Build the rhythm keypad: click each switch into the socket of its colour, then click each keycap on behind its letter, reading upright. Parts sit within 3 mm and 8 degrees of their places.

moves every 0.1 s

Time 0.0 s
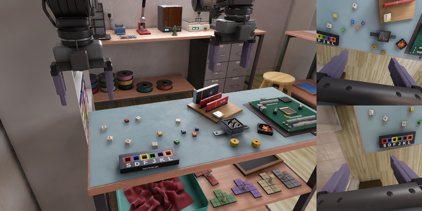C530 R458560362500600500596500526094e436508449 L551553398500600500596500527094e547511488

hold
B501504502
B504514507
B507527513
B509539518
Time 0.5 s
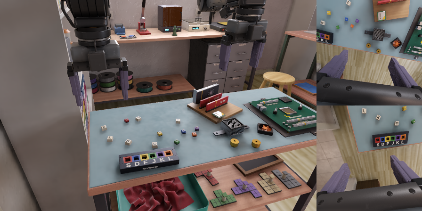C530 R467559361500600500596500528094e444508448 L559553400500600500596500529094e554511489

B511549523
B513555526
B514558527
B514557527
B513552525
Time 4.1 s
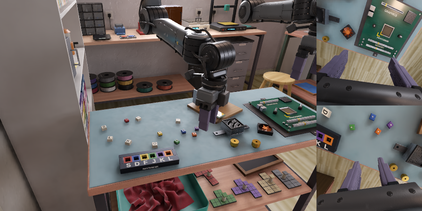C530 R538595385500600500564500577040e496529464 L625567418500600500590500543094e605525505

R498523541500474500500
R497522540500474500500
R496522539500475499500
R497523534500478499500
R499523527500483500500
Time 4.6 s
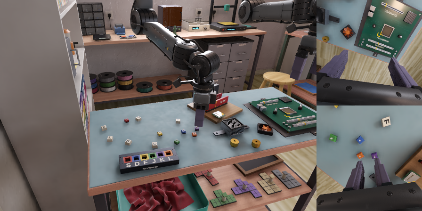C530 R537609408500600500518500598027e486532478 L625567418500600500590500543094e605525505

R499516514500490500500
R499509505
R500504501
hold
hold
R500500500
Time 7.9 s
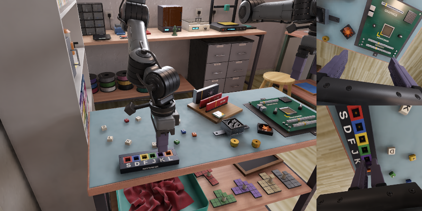C530 R502608373500600500479500598013e479525452 L625567418500600500590500543094e605525505

R497501497499499500500
hold
hold
R500500499
hold
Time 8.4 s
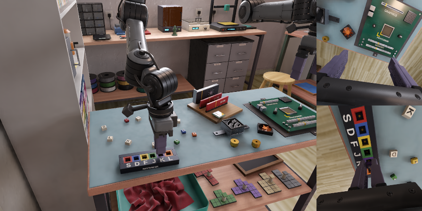C530 R501609372500600500479500598013e478525451 L625567418500600500590500543094e605525505

R500500500
R500502500
R501506500
R501508499
R500509500
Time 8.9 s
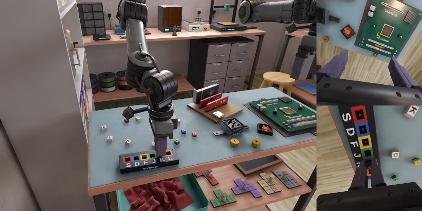C530 R502610372500600500479500598013e478524450 L625567418500600500590500543094e605525505

R500509500
R500511500
R500509500500500500500
R500504500
R500502500
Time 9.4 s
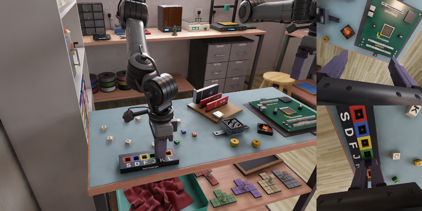C530 R502612372500600501479499598013e478524449 L625567418500600500590500543094e605525505

R500501500
hold
hold
R500501500500500500514
hold
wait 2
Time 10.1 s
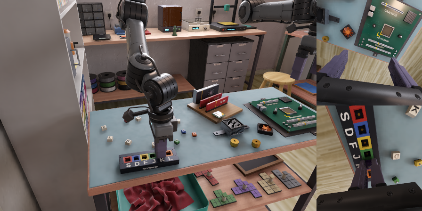C530 R502612372500600500479500598018e478524449 L625567418500600500590500543094e605525505

hold
hold
R503496501
R506488505
R514485513500501500500
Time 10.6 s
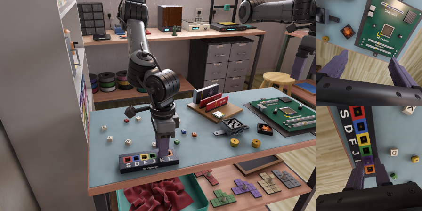C530 R503610373500600500479500598027e479525451 L625567418500600500590500543094e605525505

R523488523500503500500
R530494529500504500500
R532500531500503500500
R532503531500503500500
R532506531500504500500
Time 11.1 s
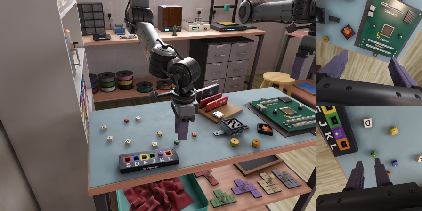C530 R520608390500600500485500599027e482530465 L625567418500600500590500543094e605525505

R530508529500503500500
R527509526500503500500
R521509520
R514509514501501500500
R508506508501501500500
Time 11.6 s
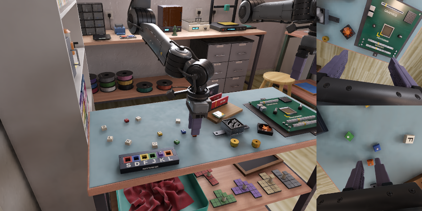C530 R532612401499600500489500599027e483531470 L625567418500600500590500543094e605525505

Re502501504
hold
hold
hold
hold
R500508500
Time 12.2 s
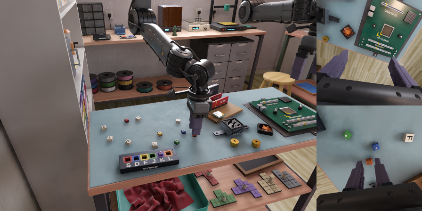C530 R532613402500600500490500600027e484531471 L625567418500600500590500543094e605525505

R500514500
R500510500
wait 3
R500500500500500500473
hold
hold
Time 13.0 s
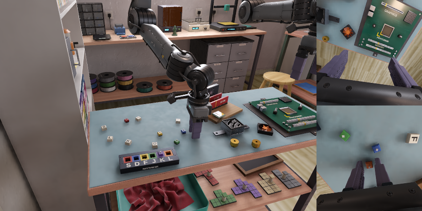C530 R532616402500600500490499599027e484531469 L625567418500600500590500543094e605525505

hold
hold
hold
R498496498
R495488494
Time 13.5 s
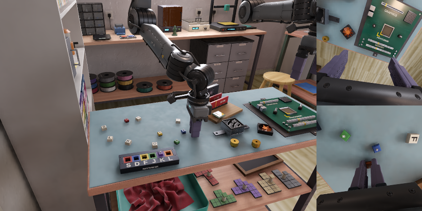C530 R532616401500600500490500599013e484531470 L625567418500600500590500543094e605525505

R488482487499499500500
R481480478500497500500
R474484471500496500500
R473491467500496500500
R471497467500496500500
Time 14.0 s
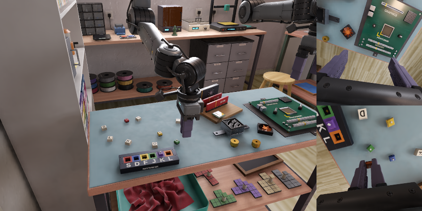C530 R521607389500600500485500599014e484530465 L625567418500600500590500543094e605525505

R471501466500496500500
R474503470500496500500
R479503476500497500500
R486503485
R493502492
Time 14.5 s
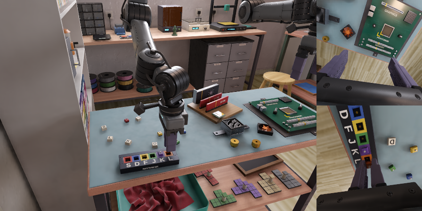C530 R508609374500600500479500598013e481525452 L625567418500600500590500543094e605525505

R497501496
hold
hold
R501499501500499500500
hold
